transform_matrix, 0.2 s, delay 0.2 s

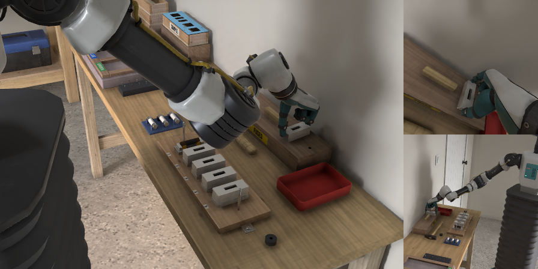R 368 -665 875, 0 -1 -100, 34 -94 1, 44, tips 10 10 126, 19 93 127, 6 44 64, -11 43 57, -22 42 51. Base. Camera -591 -311 1504, 83 -10 -55, -11 -99 1
matrix: 0.940 0.342 0.002 0.368 0.342 -0.940 -0.006 -0.665 0.000 0.007 -1.000 0.875; gripper: 0.044; thumb: 0.010 0.010 0.126; index: 0.019 0.093 0.127; middle: 0.006 0.044 0.064; ring: -0.011 0.043 0.057; little: -0.022 0.042 0.051
base: 0.000 0.000 0.000

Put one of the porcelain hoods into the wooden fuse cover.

matrix: 0.941 0.339 -0.001 0.364 0.339 -0.941 -0.004 -0.665 -0.002 0.004 -1.000 0.869; gripper: 0.027; thumb: 0.025 0.063 0.107; index: 0.023 0.028 0.105; middle: 0.006 0.045 0.063; ring: -0.011 0.043 0.056; little: -0.021 0.041 0.052
